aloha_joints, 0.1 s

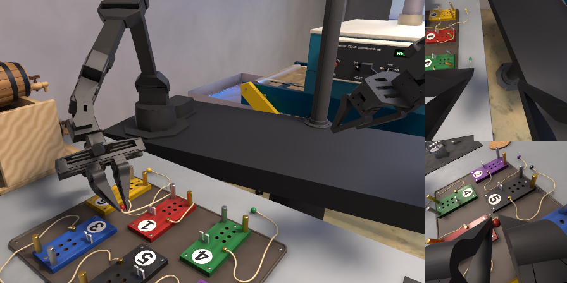R joints 19 24 97 60 36 93, 539 -192 64, 34 66 -67, 89 -46 -1, 10. L joints 38 3 98 37 70 86, 312 128 181, -20 -56 -80, -87 49 -12, 66. Camera 884 157 394, -81 -41 -42, -45 89 0
[0.658, 0.057, 1.708, 0.651, 1.228, 1.497, 1.00, 0.336, 0.423, 1.692, 1.053, 0.634, 1.628, 0.15]

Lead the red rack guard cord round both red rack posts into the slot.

[0.658, 0.057, 1.708, 0.651, 1.228, 1.497, 1.00, 0.342, 0.456, 1.628, 0.914, 0.655, 1.786, 0.00]
